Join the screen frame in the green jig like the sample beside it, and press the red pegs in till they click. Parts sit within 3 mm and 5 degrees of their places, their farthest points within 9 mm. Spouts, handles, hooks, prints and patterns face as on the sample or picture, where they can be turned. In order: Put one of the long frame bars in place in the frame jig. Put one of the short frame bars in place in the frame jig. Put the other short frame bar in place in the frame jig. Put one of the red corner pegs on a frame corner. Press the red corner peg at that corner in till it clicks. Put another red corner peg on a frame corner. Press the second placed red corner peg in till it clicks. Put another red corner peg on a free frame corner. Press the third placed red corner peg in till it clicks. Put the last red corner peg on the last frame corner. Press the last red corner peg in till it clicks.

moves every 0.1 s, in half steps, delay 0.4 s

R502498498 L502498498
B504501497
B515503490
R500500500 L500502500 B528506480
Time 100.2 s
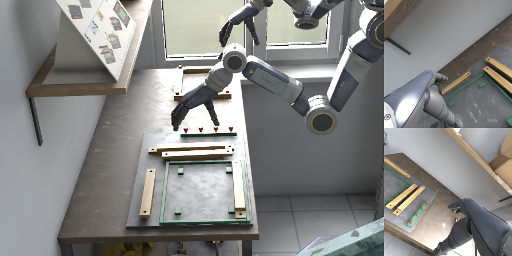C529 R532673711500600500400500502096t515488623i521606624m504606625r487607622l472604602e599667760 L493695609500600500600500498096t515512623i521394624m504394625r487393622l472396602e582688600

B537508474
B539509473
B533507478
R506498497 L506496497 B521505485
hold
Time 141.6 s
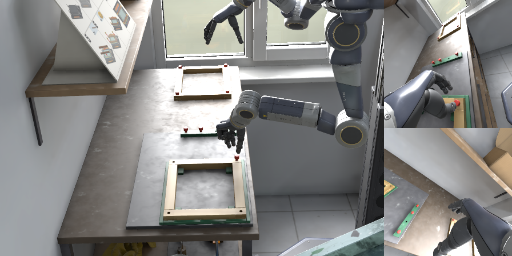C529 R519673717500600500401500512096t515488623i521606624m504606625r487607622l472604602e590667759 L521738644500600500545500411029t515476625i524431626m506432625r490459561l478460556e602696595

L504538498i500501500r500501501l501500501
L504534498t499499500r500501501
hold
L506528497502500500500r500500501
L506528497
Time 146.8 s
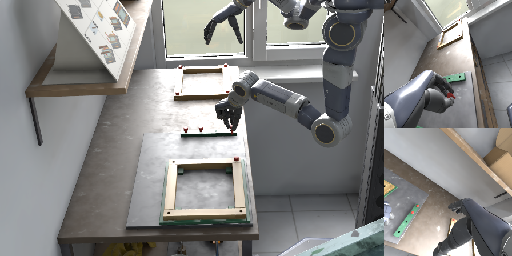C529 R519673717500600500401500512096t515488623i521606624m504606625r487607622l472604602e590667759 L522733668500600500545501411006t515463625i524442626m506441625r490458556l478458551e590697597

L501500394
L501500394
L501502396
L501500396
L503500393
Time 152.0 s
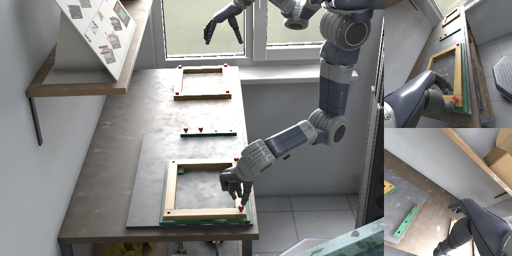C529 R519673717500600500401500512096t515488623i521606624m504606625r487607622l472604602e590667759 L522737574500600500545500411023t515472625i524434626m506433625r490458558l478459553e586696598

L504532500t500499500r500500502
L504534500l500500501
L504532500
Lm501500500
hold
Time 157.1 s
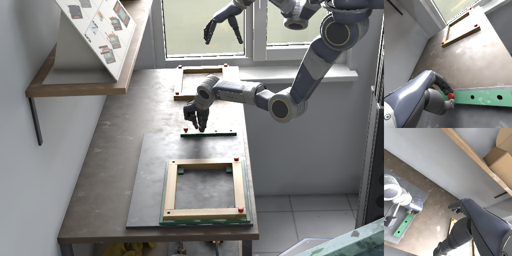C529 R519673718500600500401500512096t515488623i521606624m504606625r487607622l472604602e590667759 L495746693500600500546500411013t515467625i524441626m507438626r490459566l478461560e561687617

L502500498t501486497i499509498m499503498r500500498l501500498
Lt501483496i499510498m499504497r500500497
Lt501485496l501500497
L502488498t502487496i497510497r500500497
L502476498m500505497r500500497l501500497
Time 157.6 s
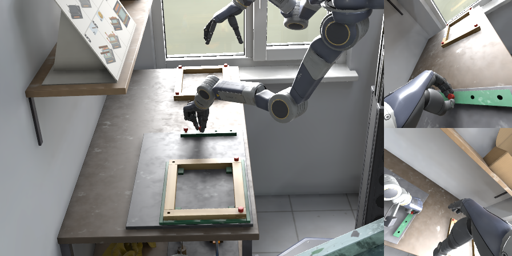C529 R519673718500600500401500512096t515488623i521606624m504606625r487607622l472604602e590667759 L495746693500600500546500411009t515467624i524443626m506444626r490459566l478461560e561687617

L502464498i497510496
L499456492r500500497l500500498
L487454467t503487496m500505498l500500498
L474458436
L464474413t503486495r500499497l500499498
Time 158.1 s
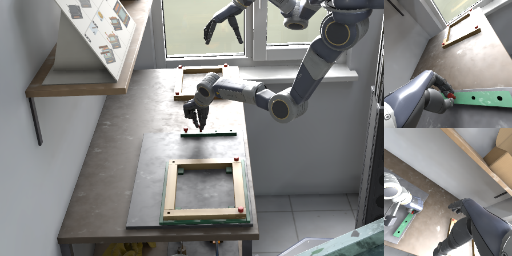C529 R518673718500600500401500512096t515488623i521606624m504606625r487607622l472604602e590667759 L495743693500600500546500411006t514465624i525443627m506444625r490460561l479461556e562687617

L457490401
L457500395t503487496
L457500395r500499499l500499499
L457498397
L457498399
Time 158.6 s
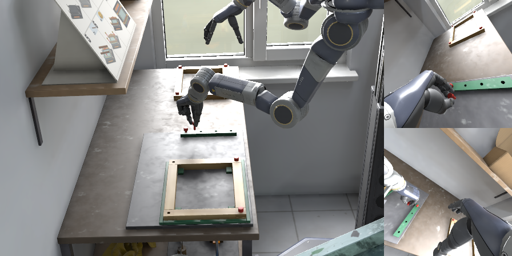C529 R519673717500600500401500512096t515488623i521606624m504606625r487607622l472604602e590667759 L488733679500600500546500411006t514465624i525443626m506444625r490459558l479460553e562689612

L459500403t504487496m500504498r499499499l500499499
L464502415
L477510442
L489518471
L497514488
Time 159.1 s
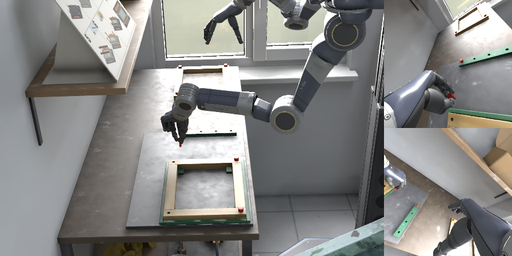C529 R519673717500600500401500512096t515488623i521606624m504606625r487607622l472604602e590667759 L476733651500600500545500411006t514465624i525443626m506444625r490458557l478459551e559688604

hold
hold
hold
hold
Li497511496r500499500
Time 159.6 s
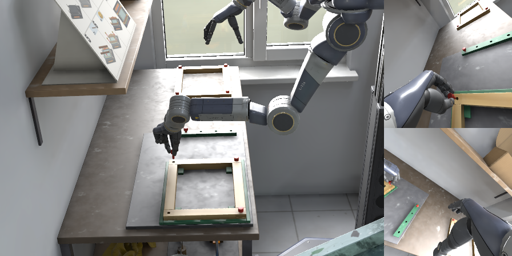C529 R519673717500600500401500512096t515488623i521606624m504606625r487607622l472604602e590667759 L471737640500600500545500411006t515465624i525443626m506444625r489458556l478458551e556687601

hold
L502500500
hold
L502498500
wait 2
L502504500
L500508500
L500512498
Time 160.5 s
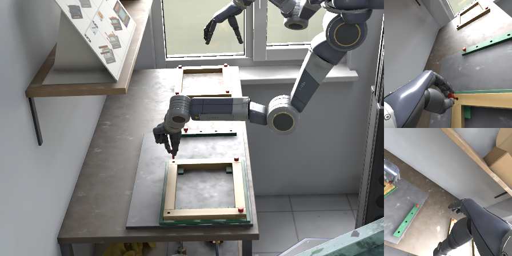C529 R519673717500600500401500512096t515488623i521606624m504606625r487607622l472604602e590667759 L471737641500600500546500411006t515465624i525443626m506444625r490457556l478458551e556687601

L500514498
L502514498
L502512500
L504514500
L502512500
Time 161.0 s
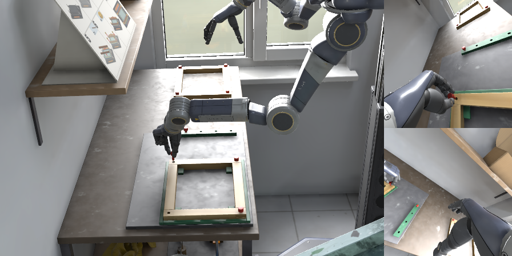C529 R519673717500600500401500512096t515488623i521606624m504606625r487607622l472604602e590667759 L471739641500600500546500411006t515465624i525443626m506444625r490457556l478458551e556687601

L502508498
Lt504485495i496513495
Lt504483494
Lt505481493i496514494m500505498
L504504498t503486496i498511496m500504499
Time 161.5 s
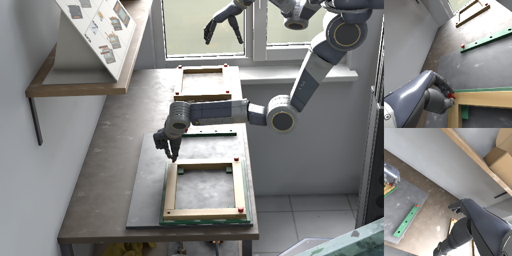C529 R519673717500600500401500512096t515488623i521606624m504606625r487607622l472604602e590667759 L471742641500600500546500411006t515465624i525443626m506444625r490457556l478458551e555687602

L504508498t501495499i499504499m500501500
L504512498t500501500i500499500m500499500
L502502500t500502500i500498500m500498500
L502488500t500503500i500497500m500496500
L502470502t500504500i500496500m500495500
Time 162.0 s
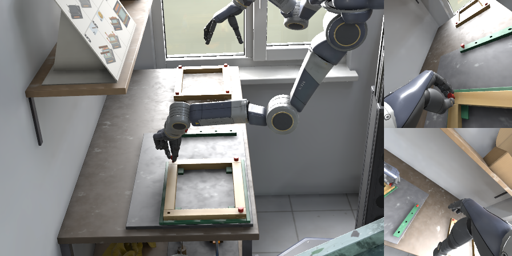C529 R519673717500600500401500512096t515488623i521606624m504606625r487607622l472604602e590667759 L471743641500600500546500411006t515465624i524443626m506444625r490457556l478458551e555687602

L499458506t500509500i499489499m500490500r500502503l501502504
L494470519t500507500i499491499r500501503l500501503
L489492529i499494499r500502506l501502506
L492514521t500501500i500499500r500501503
L497524506r500500502l500500502
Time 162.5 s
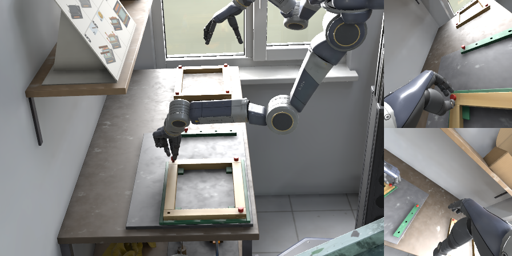C529 R518673717500600500401500512096t515488623i521606624m504606625r487607622l472604602e590667759 L471739641500600500546500411015t515469625i524439626m506439625r490457556l478458551e556687602

L502528498r500500502l500500502
L502526498
L506532497t500499499r500500502
L504534498r500500502l501500501
L506530497t501498500r500500502l501500501
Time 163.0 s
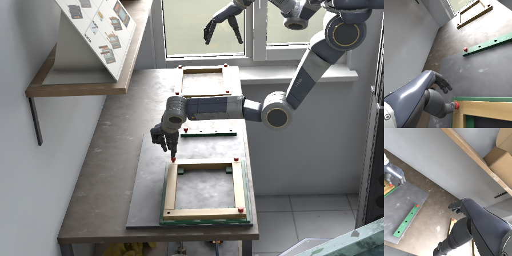C529 R518673718500600500401500512096t515488623i521606624m504606625r487607622l472604602e590667759 L469740646500600500546500411029t515476625i524431626m506432625r490459562l478460556e552685603

L508530497
Lt500497501r500501501l500500501
Lr500501501
L510526497t499496500
L510510497t499496500
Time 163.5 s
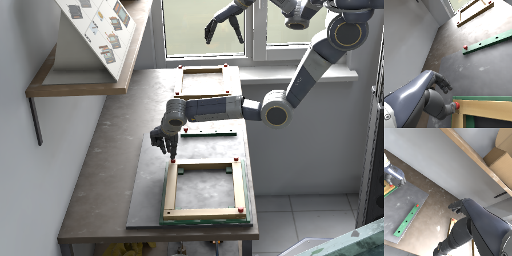C529 R519673717500600500401500512096t515488623i521606624m504606625r487607622l472604602e590667759 L468742646499600500546500411030t515477624i524431626m506432625r490459565l479461559e551684604

L510492503
L515474529
L519462559t500499500
L527474580t500502500
L530490592
L527498596
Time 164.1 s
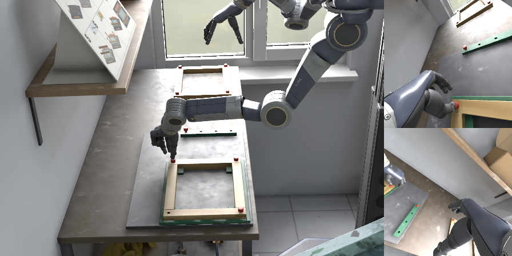C529 R518673717500600500401500512096t515488623i521606624m504606625r487607622l472604602e590667759 L469742646501600499546499411027t514474624i524431626m506432625r490460566l478461560e552684604

L525498596
L525498596
L526500594
L525502584
L522510568
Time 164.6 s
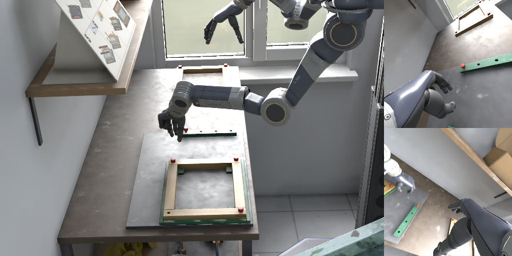C529 R519673718500600500401500512096t515488623i521606624m504606625r487607622l472604602e590667760 L475737668500600500546500411028t514474624i524431626m506432625r490460566l478461560e553684610

L513518539
L505524514
L502516500
L502504498
hold
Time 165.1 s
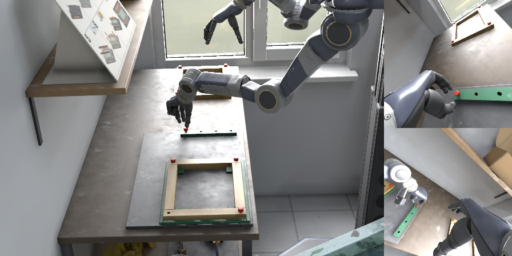C529 R519673718500600500401500512096t515488623i521606624m504606625r487607622l472604602e590667759 L481738692500600500546500411028t514475624i524431626m506432625r490460566l478461560e551680621

hold
hold
hold
hold
hold
L502498496
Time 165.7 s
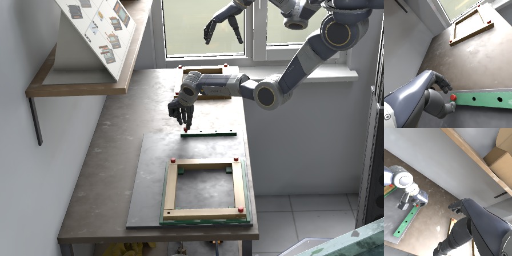C529 R519673718500600500401500512096t515488623i521606624m504606625r487607622l472604602e590667759 L481742694500600500546500411028t514475624i524431626m506432625r490460566l478461560e551679622

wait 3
L502508498t501495500i500506499m500505500
L502518496
L502518498i500506500
L502512498t500496500i500504500m500505500
Li500504500m500505500
Lt500497500i500505500m500505500
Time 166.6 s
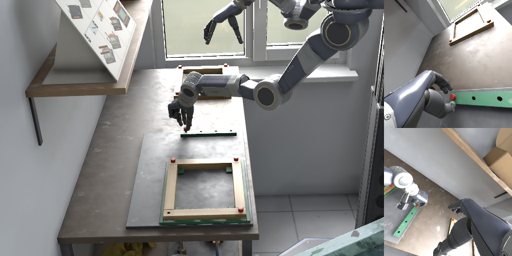C529 R519673718500600500401500512096t515488623i521606624m504606625r487607622l472604602e590667759 L481744694500600500546500411023t515473624i524434625m506434625r490460566l478461560e551679622

Lt500496500i500504500m500505500
Lt500496500i500505500m500505500
Lt500501500i500499500m500505500
L504500498t500494498i499503498m500502498r500500499
Lt501488496i498506498m499504497r500500497l501500497
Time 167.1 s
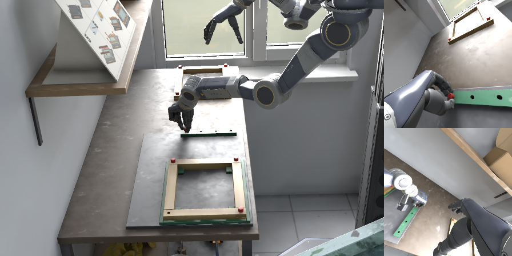C529 R519673718500600500401500512096t515488623i521606624m504606625r487607622l472604602e590667759 L481746694500600500546500411011t515468624i524441625m506441625r490460566l478461560e551678623

L502498498t501487496
L502488498r500500497
L502476498i499507498m500505498r500500497l501500498
L502466498l501500498
L501460492i499507497r500500497l500500498
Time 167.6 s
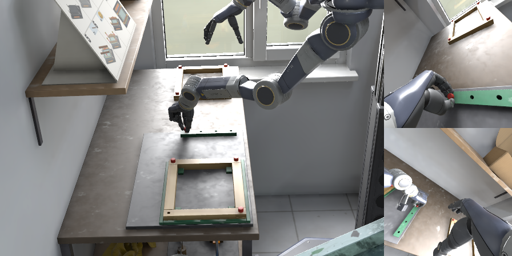C529 R519673718500600500401500512096t515488623i521606624m504606625r487607622l472604602e590667759 L481746694500600500546500411008t515466624i524442626m506444625r490460564l479461557e551678623

L500456472t501488497r500500497l500500498
L497454446
L493470418t501487496i498507498r500499497l500499498
L493490400t501486495i498508497m500506497l500499498
L493498394t502484495i498509497m500507497
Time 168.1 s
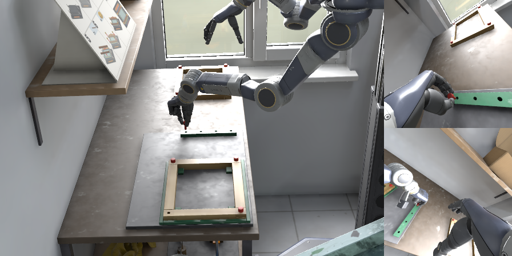C529 R519673718500600500401500512096t515488623i521606624m504606625r487607622l472604602e590667759 L481738693500600500545500411007t515466624i524443625m506444625r490460560l479461555e552680622

L491498394r500499499l500499499
L491500392l500499499
L493500394t501487495i498508497m499506497r500498499
L493500394t501490497i499507498m499505498
L493498394
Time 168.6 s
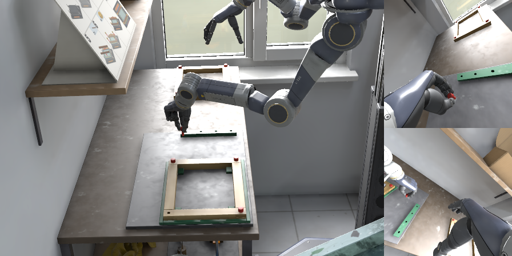C529 R519673717500600500401500512096t515488623i521606624m504606625r487607622l472604602e590667759 L479733669500600501546501411007t515465624i524442625m506444625r490459557l478459552e557686611

L493500392
L491500394
L491500394
L493498394
L493498394
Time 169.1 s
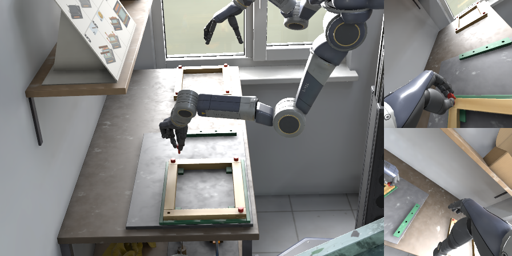C529 R519673717500600500401500512096t515488623i521606624m504606625r487607622l472604602e590667759 L476733640500600500546501411007t515465624i524442626m506444625r490457556l478459551e560689601

L491498394
L491500394
L491498394
L493498394
L493500396
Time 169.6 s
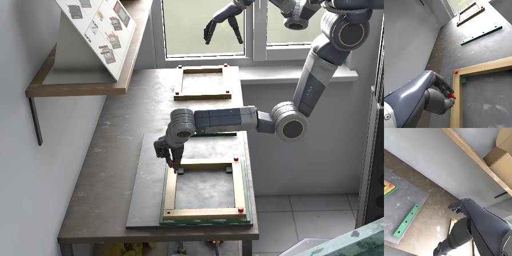C529 R519673717500600500401500512096t515488623i521606624m504606625r487607622l472604602e590667759 L474734611500600501546501411007t515465624i524443626m506444625r490457556l478459551e559689594

L494500404
L495500418
L497510446
L500518474
L501514492
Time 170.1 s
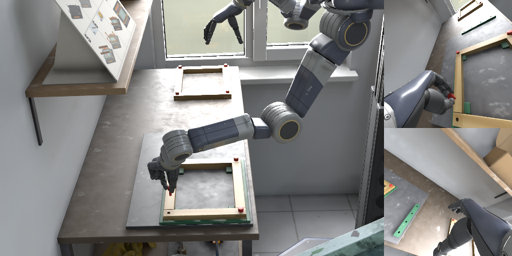C529 R518673717500600500401500512096t515488623i521606624m504606625r487607622l472604602e590667759 L471734583500600501546501411007t515465624i524443626m506444625r490457556l478459551e552683584

hold
hold
hold
hold
hold
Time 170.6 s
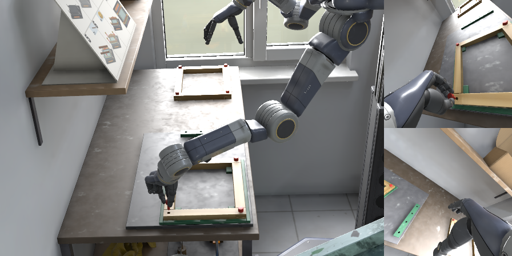C529 R518673717500600500401500512096t515488623i521606624m504606625r487607622l472604602e590667759 L470737573500600500546500411007t515465624i524443626m506444625r490457556l478459551e548679578

hold
L502498504
hold
Li498507497m500504498
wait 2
L502504500
L500508500t502488496
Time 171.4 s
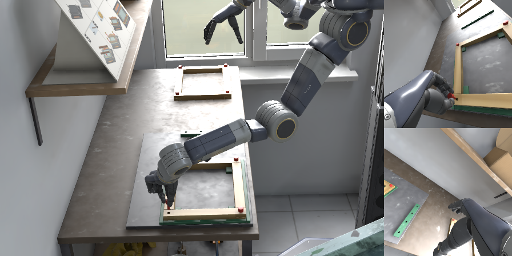C529 R518673717500600500401500512096t515488623i521606624m504606625r487607622l472604602e590667759 L470737573500600500546500411007t515465624i524443626m506444625r490457556l478459551e548679578

L500512500
L502512500i498508497
L504514502t502488496
L502514502
L502514500t502487496m500505498
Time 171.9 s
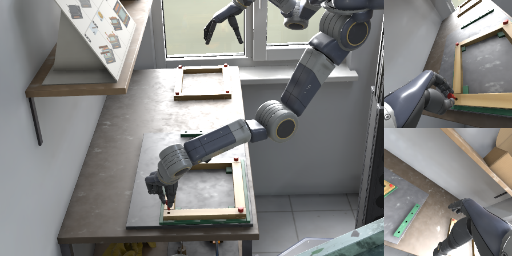C529 R519673717500600500401500512096t515488623i521606624m504606625r487607622l472604602e590667759 L470738573500600500546500411007t515466624i524443625m506444625r490457556l478459551e548679578

L502512500i499509497
hold
Lt502485494i498510496m500506497
Lt502484494
hold
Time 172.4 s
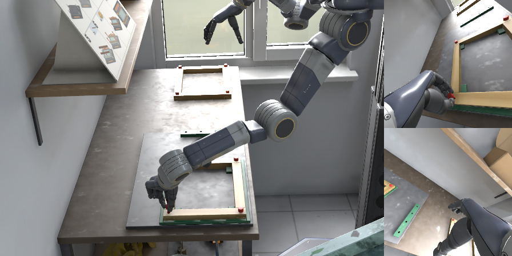C529 R519673717500600500401500512096t515488623i521606624m504606625r487607622l472604602e590667759 L470742573500600500546500411007t515465624i523442625m506444625r490457556l478459551e547678578

L504506500t501488496i498507497m500504498
L504510500t500496499i500503499m500501499
L504514500t500501500i500499500m500499500
L504506500t500502500i500498500m500498500
L504490500t500503500i500496500m500497500
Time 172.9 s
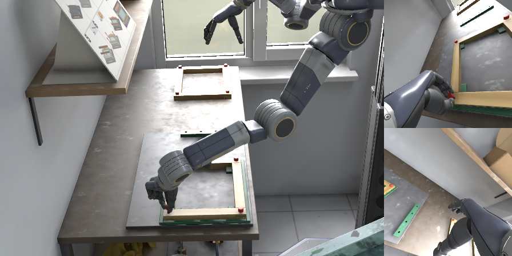C529 R519673717500600500401500512096t515488623i521606624m504606625r487607622l472604602e590667759 L470742573500600500546500411006t515465624i524443625m506444625r490457556l478459551e547678578

L502470504t500504500i500496500m500495500
L499458508t500508500i500491500m500490500r500500503l500501501
L492470521t500505500i500493500m500491501r500501504l501502505
L487492531r500502507l500501504
L490512523r500501504l500501503
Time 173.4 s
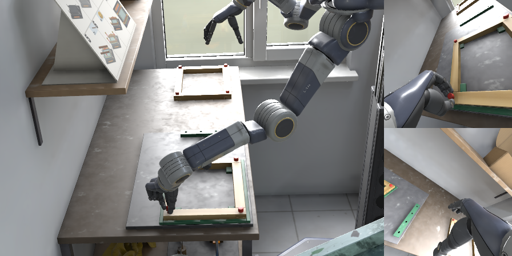C529 R518673717500600500401500512096t515488623i521606624m504606625r487607622l472604602e590667759 L470743573500600500546500411012t515468624i524440625m506442624r490457556l478459551e547678578

L499524506t500501500r499499503l500500502
L502528500r500500502
L504526500r500500502l501500502
L506532499
L506540501t500500501r500500502l500500502
